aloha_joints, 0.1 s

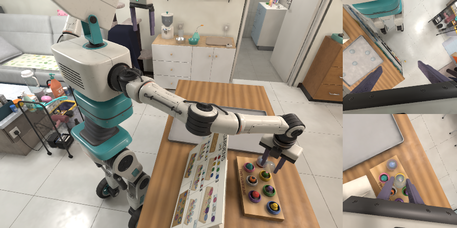R joints 100 94 -111 52 -79 75 -38, 286 -769 107, 14 -1 -99, -10 -99 0, 43. L joints 143 16 -114 73 140 -101 51, 431 88 468, 0 0 -100, 0 100 0, 128. Torso joints 392. Base. Camera -345 -760 781, 60 50 -63, 64 -77 0
[2.501, 0.274, -1.984, 1.272, 2.440, -1.759, 0.891, 1.00, 1.743, 1.649, -1.936, 0.912, -1.371, 1.301, -0.659, 0.34, 0.392, 0.000, 0.000, 0.000]

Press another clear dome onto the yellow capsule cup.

[2.502, 0.275, -1.983, 1.274, 2.440, -1.759, 0.892, 1.00, 1.725, 1.642, -1.957, 0.904, -1.347, 1.271, -0.667, 0.26, 0.392, 0.000, 0.000, 0.000]
